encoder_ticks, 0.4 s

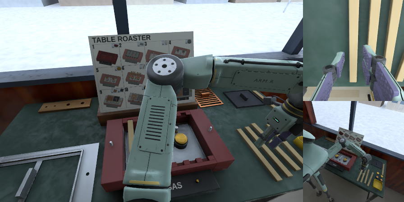R joints 12 110 83 101 -111 -93 66, 428 -445 72, 0 0 -100, -1 -100 0, 32. Torso joints 541. Base. Camera 240 -14 479, 75 -13 -65, -17 -99 0
2187,3304,2994,3192,780,993,2797,32,541,0,0,2048

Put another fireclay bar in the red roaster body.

2184,3296,2998,3198,789,1000,2801,32,541,0,0,2048
